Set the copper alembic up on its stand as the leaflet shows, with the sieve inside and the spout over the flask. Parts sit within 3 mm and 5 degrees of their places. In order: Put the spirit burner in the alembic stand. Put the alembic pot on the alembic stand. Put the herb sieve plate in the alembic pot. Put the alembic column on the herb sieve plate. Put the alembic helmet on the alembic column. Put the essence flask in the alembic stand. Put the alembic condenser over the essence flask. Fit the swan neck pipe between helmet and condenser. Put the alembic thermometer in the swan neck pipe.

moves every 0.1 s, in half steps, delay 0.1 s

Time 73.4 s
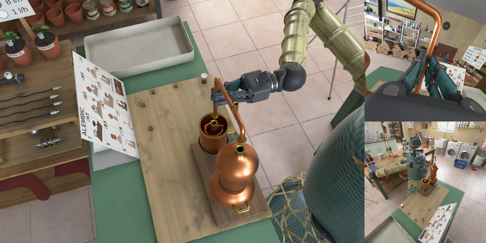C558 R515681382403500474474500597011e612704508

R500506500
hold
hold
R498510501
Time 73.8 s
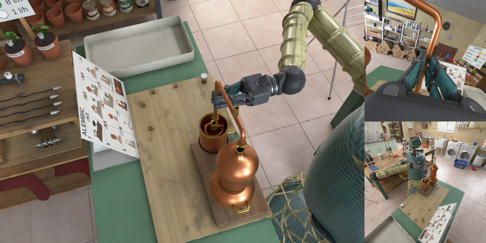C558 R515682382403500474474500597011e612705508

R497520502
R497522502
R498520501
R499518498
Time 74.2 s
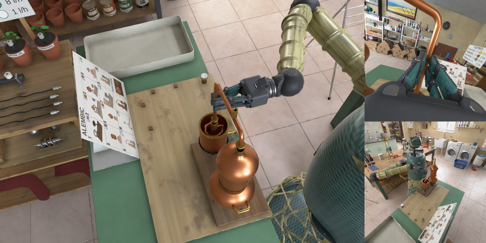C558 R515686382404500474474500596011e612709508

R501518497
R500516500
R500514500
R500506500499500498500
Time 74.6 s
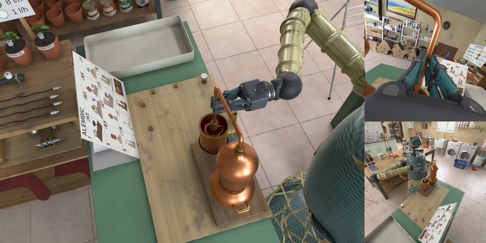C558 R515690382404500474474500596011e612712508

hold
hold
R500502500500500500531
hold
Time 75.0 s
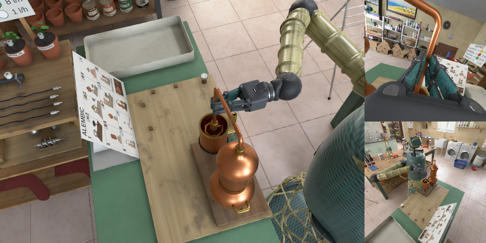C558 R515691382404500474474500596012e612712508

hold
hold
hold
hold
R510500500
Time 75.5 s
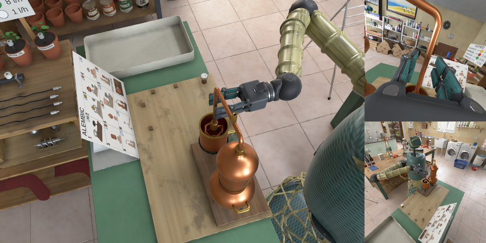C558 R515691382404500474474500596042e612712508

R528500505
R535496515
R526490523
R510482539
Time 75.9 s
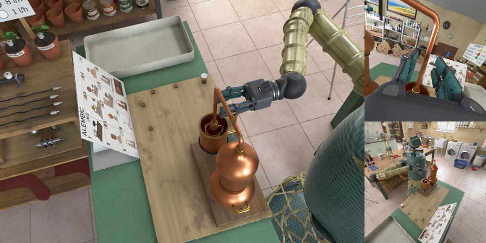C558 R520691384404500474474500596042e616712510

R496472558
R486468575501500497503
R480466587499500496500
R476468592500504490503e580470518
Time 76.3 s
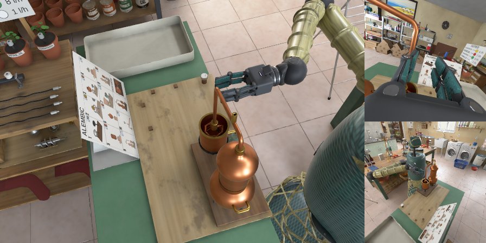C558 R519684399404501474474501596045e635707517

R475474595501506484500e574454509
R472478597502508482503e572442506
R473484599502508479500e562442498
R475494597501510477504
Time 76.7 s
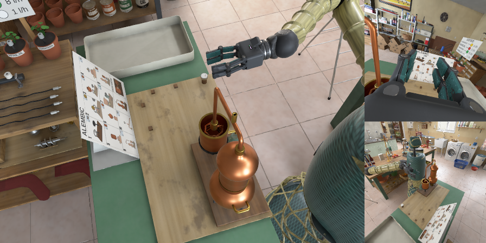C558 R514679417403510477478502597051e647699518

R476502599500510476500
R479512600502510474504
R481522596502510474500e525478497
R483536592503510476500
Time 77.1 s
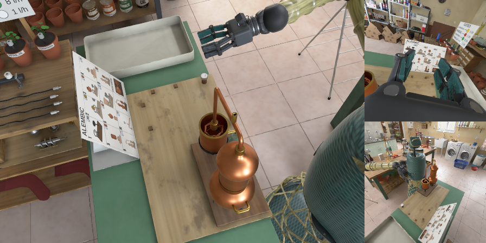C558 R508680442406530485486505599059e659689517

R486552590503512476500
R494562579501512477503
R497574570502510474500
R500584560502510474500e499514503
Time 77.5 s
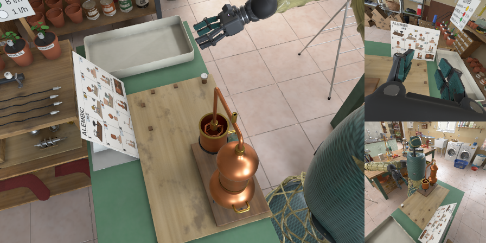C558 R505692461412546492494506600062e662690518

R505590550503510476500e501518504
R511594541503510476500e498518504
R513596533500510476500
R514600524500512476500
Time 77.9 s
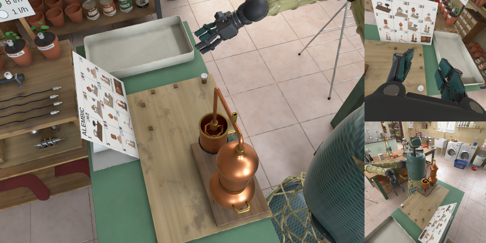C558 R507713472421562499502504600062e661694519

R516600516503510476500
R517600510503510476500
R517602508501510477500e480520502
R514594503502508482500e483526504
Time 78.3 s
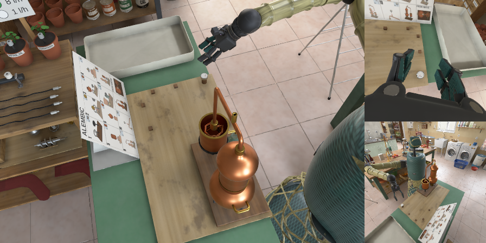C558 R510732475432573505510502600062e659695519

R510584500501504487500
R506568498500502493500
R501550497501502497500
R499532498
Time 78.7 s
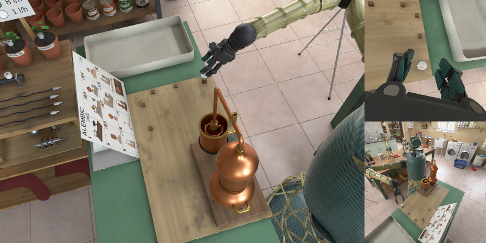C558 R512752476440580508514501599062e656702520

R499514498
hold
hold
hold
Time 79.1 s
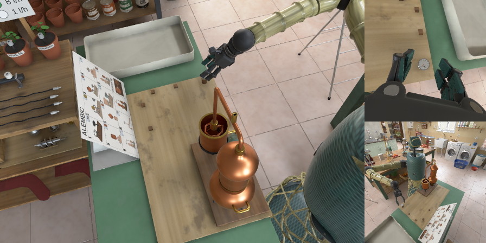C558 R512755476440580508514500599062e656702520

R491514501502500499500
R484526501
R482532502
R485526503
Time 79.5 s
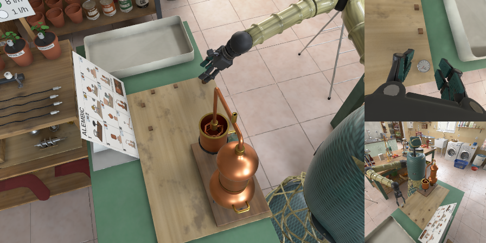C558 R509760476441580509514500599062e653704519

R488520501
R492516498
hold
hold
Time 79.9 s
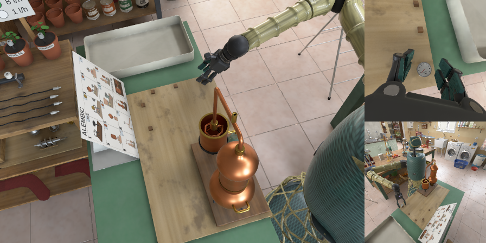C558 R507764476441580509514500599062e651705519

hold
R500500500499500498460
R500500500499500498460e497504499
R500500500500500500460e497506499
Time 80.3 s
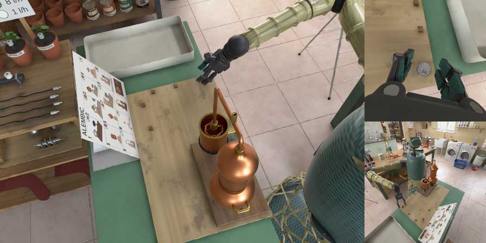C558 R507764476441580508514500599050e651706519

R500500500500500500460e497504499
R499500498500500500490
R499500498500500500490
R500490500500500500490
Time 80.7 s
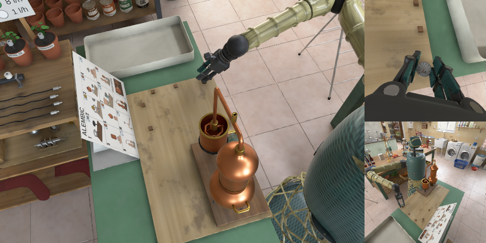C558 R507764476441580508514500599032e651706520

R500474500
R501458497
R501446494
R506436481
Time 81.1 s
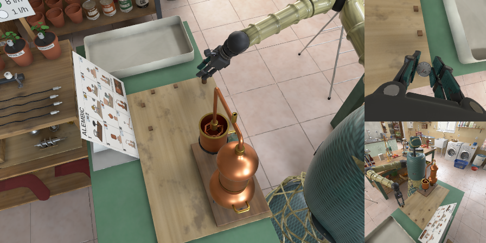C558 R507755476441580508514500599032e651702519

R512430460e495468493
R517426444e494462492
R522424434e493458490
R523424428
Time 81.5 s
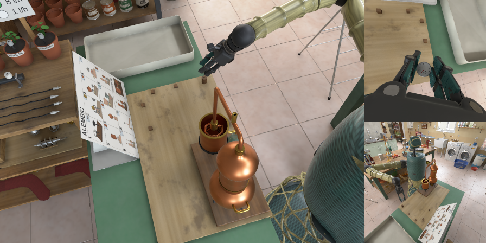C558 R512740465441580509514500599032e651693517

R522426426
R523428424
R524430423
R524430423e480452482
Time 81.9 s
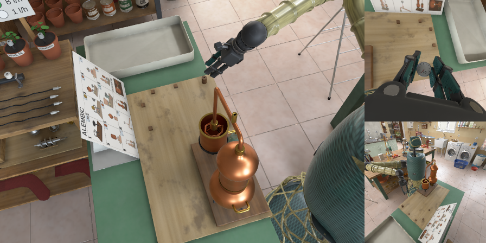C558 R517723449441580509514500599032e648682514

R524432423e478456481
R523430424
R523432421
R522432419
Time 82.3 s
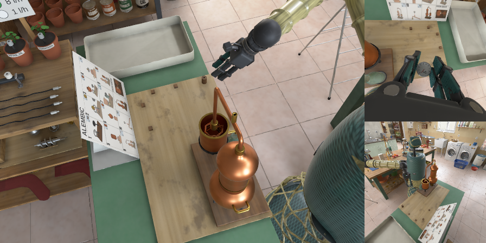C558 R523708432441580509514500599032e644671509

R520432420
R522432422
R523432421e475446464
R522432419e474446462
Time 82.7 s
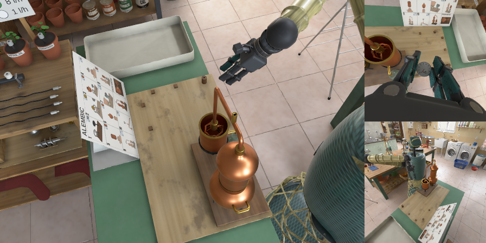C558 R528693414441580509514500599032e639657501

R519434421e475442457
R518434420e475442454
R519432419500498500500e477442453
R518432420e479442449
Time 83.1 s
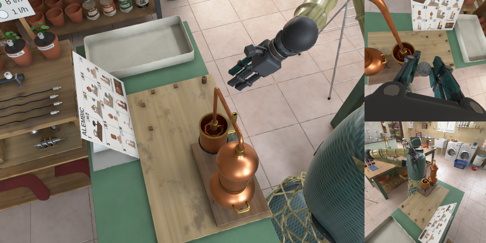C558 R533678397441580508514500599032e634644491

R518432420e480444446
R518434420e480446443
R513434420e481446440
R513432420e481446438
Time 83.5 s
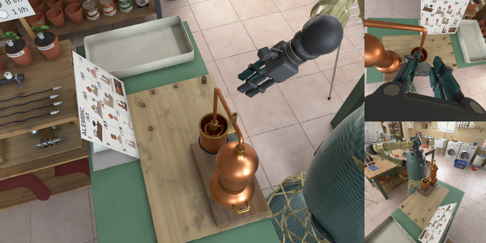C558 R537664379441580508514500599032e630632478

R512432419e480450436
R508432419
R500432420
R495434423
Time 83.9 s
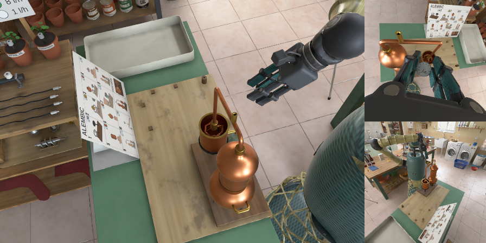C558 R539648361441581508514500599032e626621463

R489440427
R477450443
R469464463
R466478479
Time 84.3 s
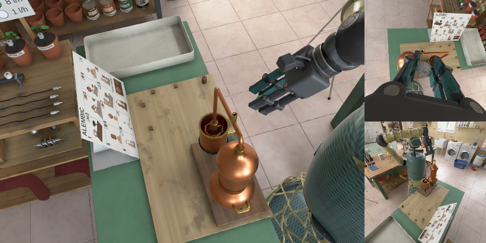C558 R535637348441581508514500599032e621614449

R468490493e477504487
R478496500
R489500502
hold
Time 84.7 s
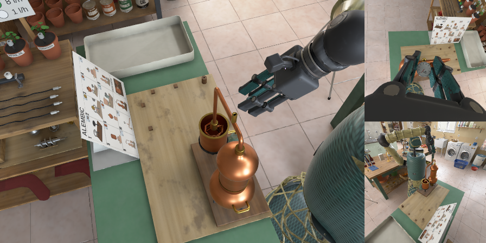C558 R530636348441580508513500599032e618615448

hold
hold
R484502501
R469504504
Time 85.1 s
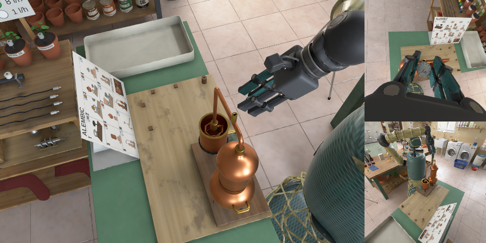C558 R529636348441580508513500599032e617615447

R463508506
R467512505
R478512503
R488514501
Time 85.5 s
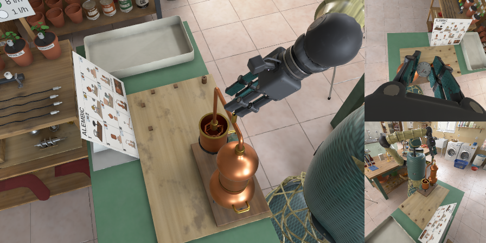C558 R522638349441580508513500599032e614617447

R494514499
R497514499
R500516500
R501520502
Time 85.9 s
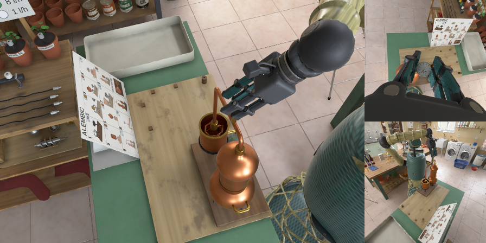C558 R521642349441580508513500599032e613617447

R500522500
R500522500
R502520499
R502516499
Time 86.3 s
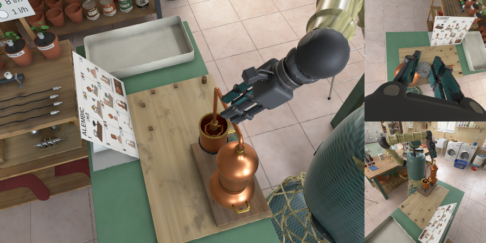C558 R521646349441580508513500599032e613618448

R500508500
hold
hold
R500502500500500500524
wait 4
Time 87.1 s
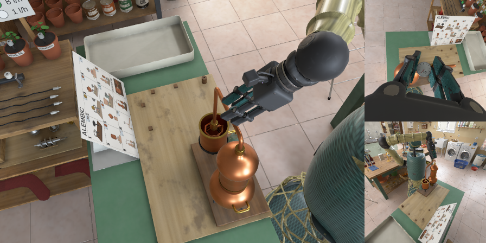C558 R522647349441580508513500599032e613618449

hold
hold
hold
R506490498
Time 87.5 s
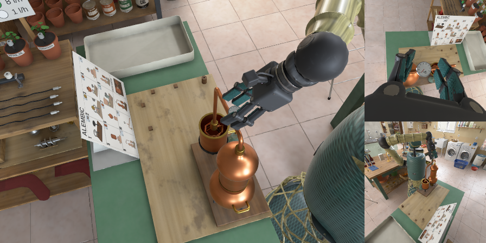C558 R521648349441580508513500599056e613618449

R518470498
R539452493
R563442488e534480496
R581448488e543480499
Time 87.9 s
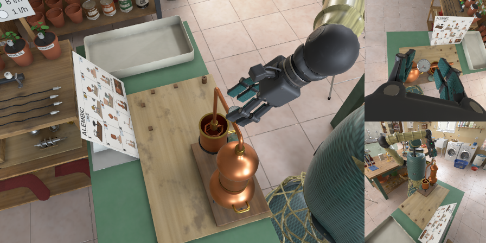C558 R528640348441580508513500599056e618615448

R593464487e551480504
R596478485e551482504
R590490486e547484504
R574496488e539488504
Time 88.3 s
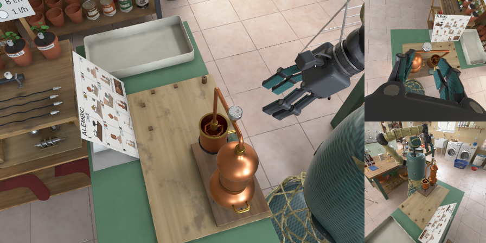C558 R548633345440580508513500599056e629611449

R556500490e528492502
R535502495
hold
hold
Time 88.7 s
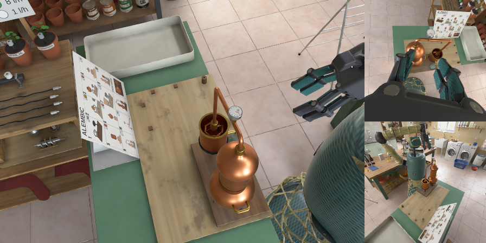C558 R559633344440580508513500599056e634610450

R497500499
hold
hold
hold
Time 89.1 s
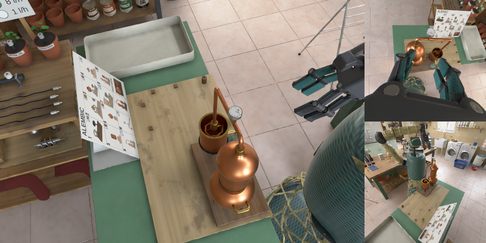C558 R559633344441580508513500599056e633610450

hold
hold
hold
hold
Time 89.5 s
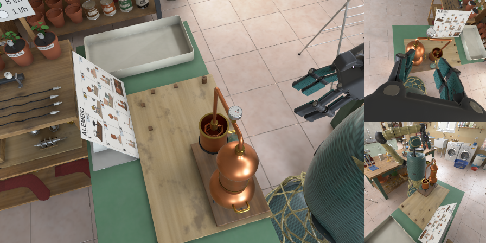C558 R559633344441580508513500599056e633610450

hold
hold
